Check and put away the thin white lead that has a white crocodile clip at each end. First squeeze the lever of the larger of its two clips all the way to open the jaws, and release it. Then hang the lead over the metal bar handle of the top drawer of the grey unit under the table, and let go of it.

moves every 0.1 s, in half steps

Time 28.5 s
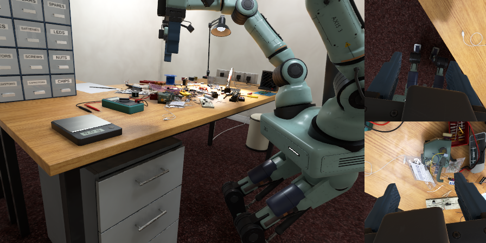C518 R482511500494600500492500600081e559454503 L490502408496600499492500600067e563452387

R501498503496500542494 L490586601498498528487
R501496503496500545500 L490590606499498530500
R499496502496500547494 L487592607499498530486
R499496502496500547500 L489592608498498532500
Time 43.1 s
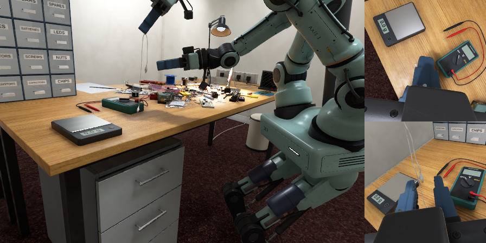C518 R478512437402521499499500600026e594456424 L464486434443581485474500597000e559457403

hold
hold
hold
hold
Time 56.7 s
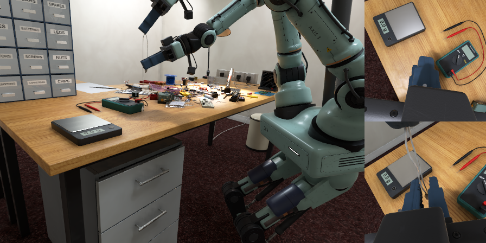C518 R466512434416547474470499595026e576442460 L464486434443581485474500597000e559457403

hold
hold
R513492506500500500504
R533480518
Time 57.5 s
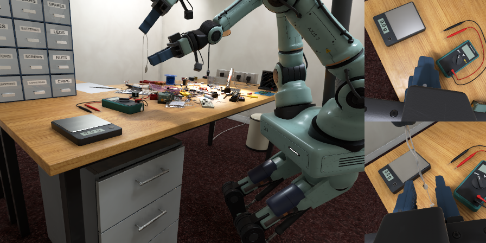C518 R471509437416547474470499595030e581439464 L464486434443581485475500597000e558457402

Le480518482
Le479520483
Le479520483
Le480522486
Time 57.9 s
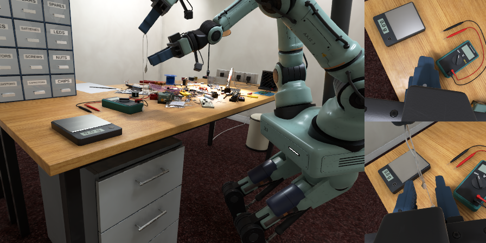C518 R471509437416547474470499595030e581439464 L464486434443581485474500597000e555460400

Le479524488
R501500503 Le482522487
R502496523498504504500 L506500483501508507500
R506492554497510505500 L514500465502518514500e521478395
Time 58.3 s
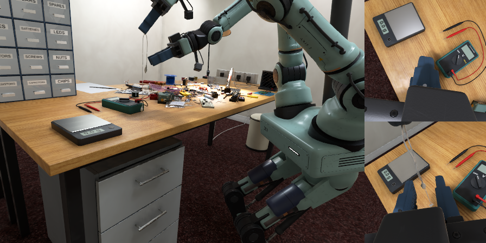C518 R471509439415546474471499596030e581439464 L465486433442580486476500597000e552463397

R504490586498516510500 L527500444504528524500e551458356
R496490615496522514500 L537500436505534527500e577448346
R486494637497526516500 L541500431506538529500e603442358
R478498653496530518500 L544500430505540531500e621438380
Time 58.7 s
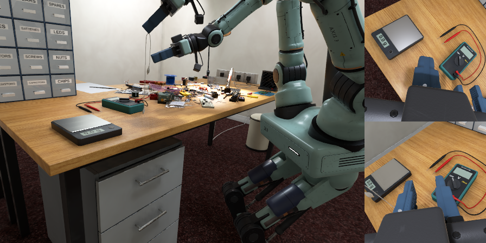C518 R471507457410540483482500598030e583438466 L469486423429570500494495600000e562456374

R480500636497526516500 L545504428505540531500
R486500591497518512500 L548504427503540530500
L543504436503538526500
R498500514 L532504451502528519500
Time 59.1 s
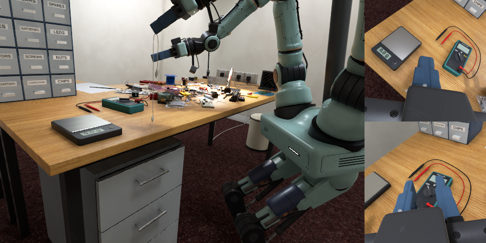C518 R468508471406534492491501600030e579439468 L477486412420558517517494598000e584446362

L520502467502520514500
L515504478502514510500
L512502484503512508500
L511502481501510507500
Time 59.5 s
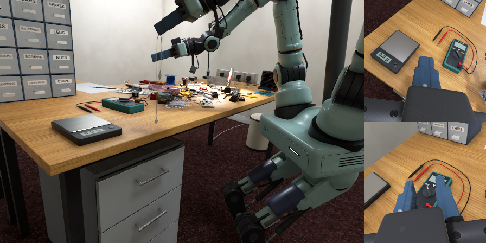C518 R468508471406534492492501600030e579439468 L480487409419553525526494596000e594440366

L510502483501510507500
L509500480501510507500
L509496480502510510500
L510494478502510510500
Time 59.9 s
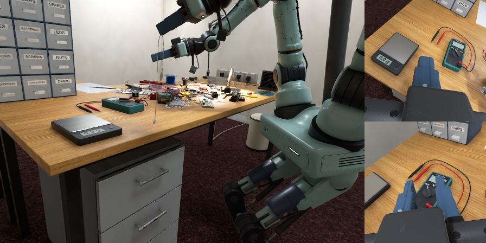C518 R468508471406534492492501600030e579439468 L481486406418549530531494595000e598438369

L510496478502510510500
L510500478500508509500
L510500478500508509500
L512502479501510507500
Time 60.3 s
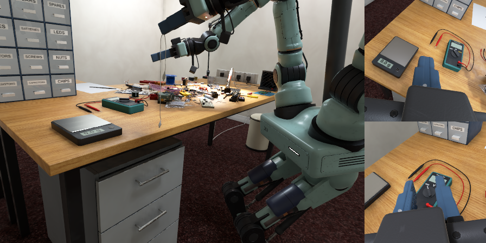C518 R468508471406534492492501600030e579439468 L483486403417545534536495593000e601438367

L512502479501510507500
L511500481501510507500e511504481
L517502473503516512500
L526502459504524520500
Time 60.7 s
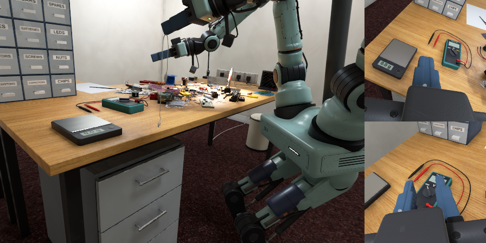C518 R468508471406534492492501600030e579439468 L485487399418541540543496590000e603438365

L529520452504526524500
L526544455506522525500
L518580471505516522500
L510610485507508519500
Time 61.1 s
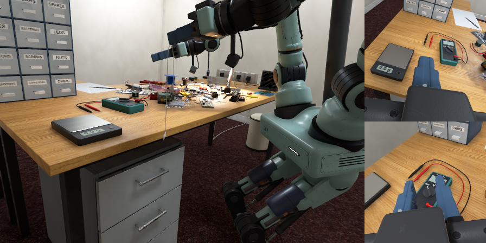C518 R468508471406534492492501600030e579439468 L489494393419529551554499584000e603439363

R500500500 L503630493506502516500
L500640496507500514500
L499644497507498514500
L499644497507500512500
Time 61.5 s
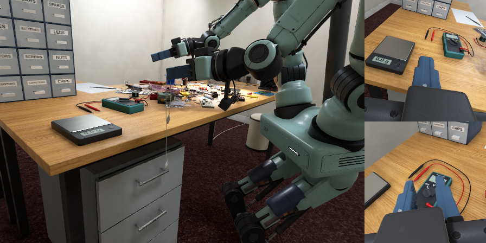C518 R468508471406534492492501600030e579438468 L489516393418521553554500584000e586443364

L500646500507498512500
L500644500507500512500e355598516
L502646501507500512500e349616539
L502644501507500512500e349634566
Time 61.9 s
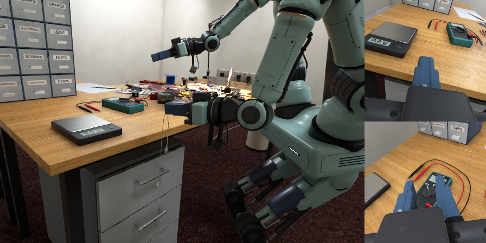C518 R468508471406534492492501600030e579439468 L489539392416513553554500584000e563457367

L501644503507500512500e358652581
L500642504507500512500e377666577
L494632513506500512500e406660564
L484614525505500509500e435638553
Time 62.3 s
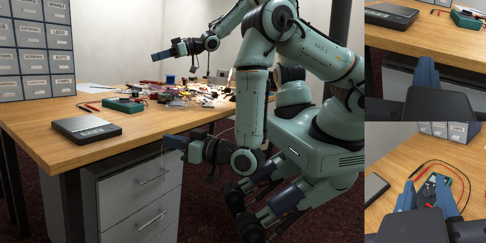C518 R468507471406534492492501600030e580439468 L489561393416506554554500584000e543482378

L471588544504500506500
L460558561
L455534572
L454516573
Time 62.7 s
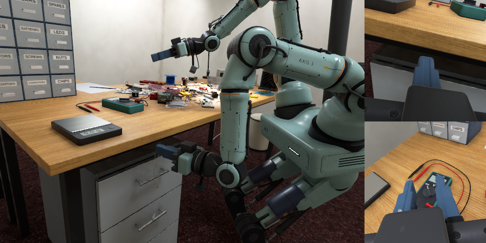C518 R468508471406534492492501600030e580439468 L483571402416503554554500584000e537495385

L459508573
L460502570e497500543
L467500570e498500546
L475500563e499500548
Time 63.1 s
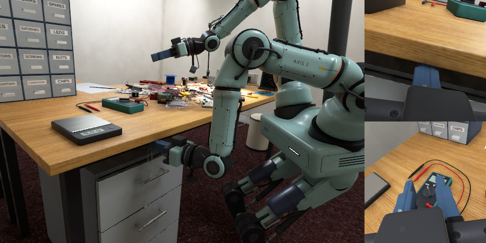C518 R468507471406534492492501600030e580439468 L477571413416503554554500584000e537496392

L486500558e501500545
L497502549e501502545
L504510539e500510538
L509526528e497524534
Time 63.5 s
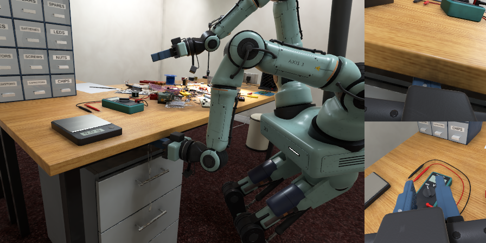C518 R468507471406534492492501600030e580439468 L476572421416504554554500584000e537496399

L509542518
L510556507498498499500
L515564496494498493500
L524570482490500484500
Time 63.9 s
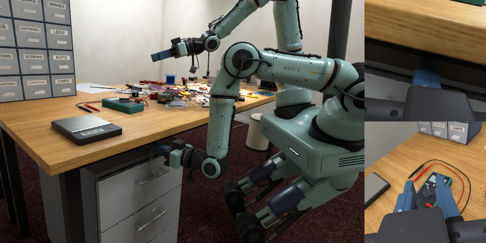C518 R468508471406534492492501600030e580439468 L478580422416506553553500585000e536503401

L526572477485500475500
L522574477480500466500
L513572486479500466500e503494521
L501568498480500468500
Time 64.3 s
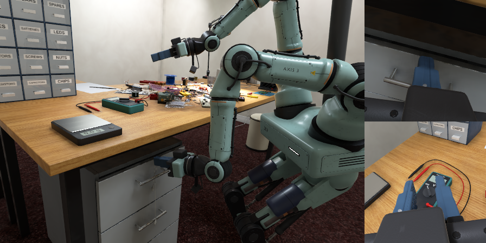C518 R468508471406534492492501600030e580439468 L481592419418525552554500584000e536504402

L492560507484500477500
L487552509
L489538510496500494500
L492522507
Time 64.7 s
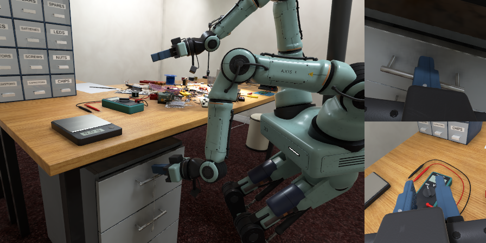C518 R468508471406534492492501600030e580439468 L479600421421534551554500584000e536507405

hold
hold
hold
hold
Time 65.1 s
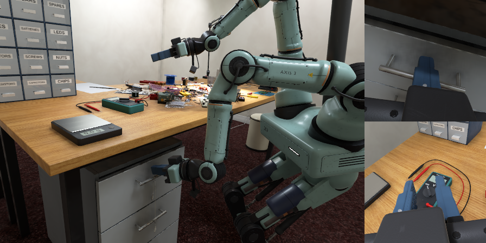C518 R468508471406534492492501600030e580439468 L479600421421534551554500584000e536508405

hold
hold
hold
hold
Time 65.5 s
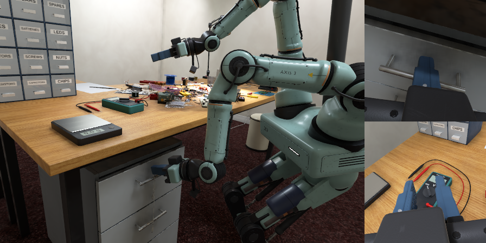C518 R468508471406534492492501600030e580439468 L479600421421534551554500584000e536508405

hold
hold
hold
hold
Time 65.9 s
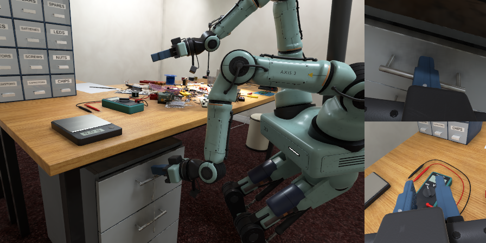C518 R468508471406534492492501600030e580439468 L479600421421534551554500584000e536508405

hold
hold
hold
hold
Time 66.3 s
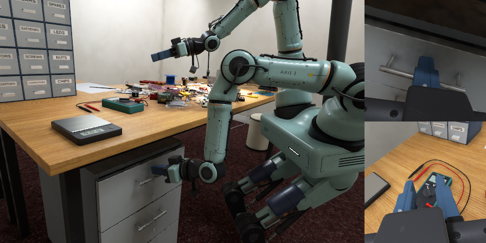C518 R468508471406534492492501600030e580439468 L479600421421534551554500584000e536508405

hold
hold
hold
hold
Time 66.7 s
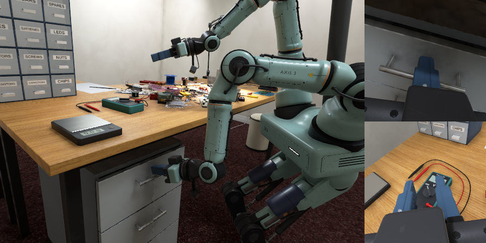C518 R468508471406534492492501600030e580439468 L479600421421534551554500584000e536508405

hold
hold
hold
hold
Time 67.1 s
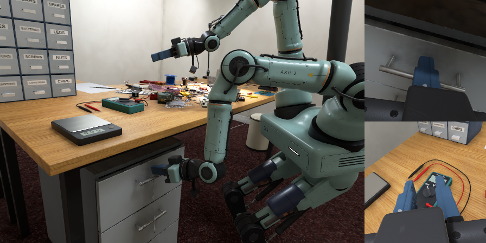C518 R468508471406534492492501600030e580439468 L479600421421534551554500584000e536508405

L500500500500500500526
hold
hold
hold
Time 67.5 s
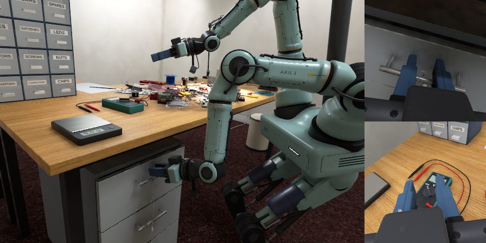C518 R468508471406534492492501600030e580439468 L479600421421534551554500584026e536508405

L504500497
L512496488499500497500
L527494475496500494500
L547492458492500489500
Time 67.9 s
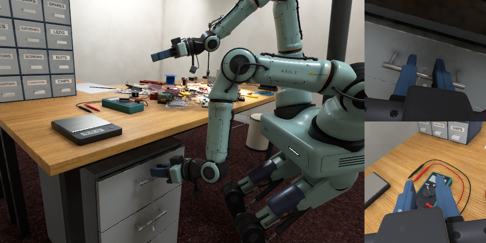C518 R468508471406534492492501600030e580439468 L481600419421536550554500584026e536507405

L565494447488500483500
L579496436486500478500e505456498
L577496435486500478500e506464510
L555496453491500482500e506478516
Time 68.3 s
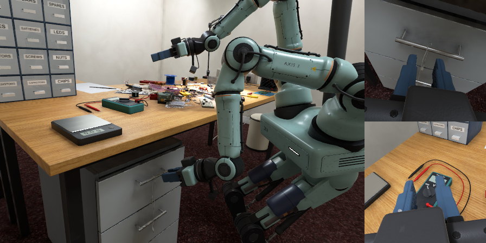C518 R468507471406534492492501600030e580439468 L493599409426548547554500584026e537500404

L530498474
hold
hold
hold
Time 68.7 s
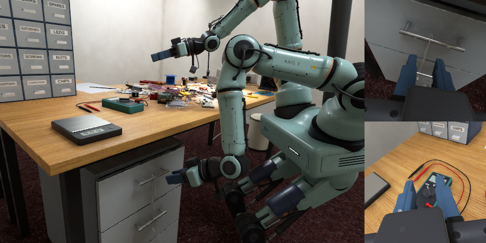C518 R468508471406534492492501600030e579439468 L495599407427550547554500584026e537499406

hold
hold
hold
hold
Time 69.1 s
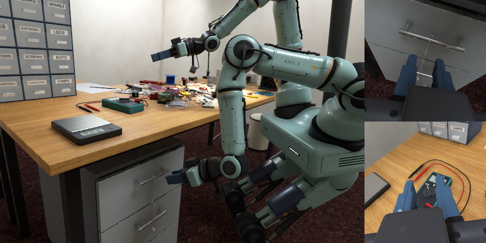C518 R468508471406534492492501600030e579439468 L495599407427550547554500584026e537499406

hold
hold
hold
hold
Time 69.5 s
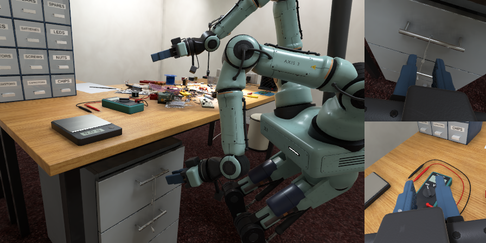C518 R468508471406534492492501600030e579439468 L495599407427550547554500584026e537499406

hold
hold
hold
hold
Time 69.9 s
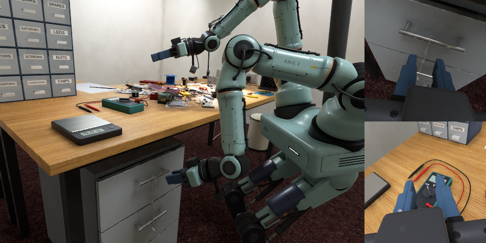C518 R468508471406534492492501600030e579439468 L495599407427550547554500584026e537499406

hold
hold
hold
hold
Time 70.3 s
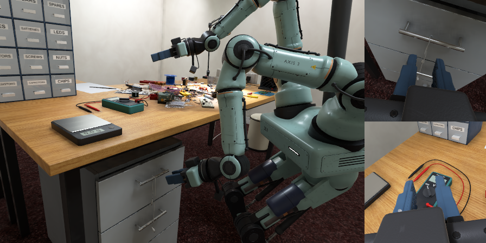C518 R468508471406534492492501600030e579439468 L495599407427550547554500584026e537499406

hold
hold
hold
hold
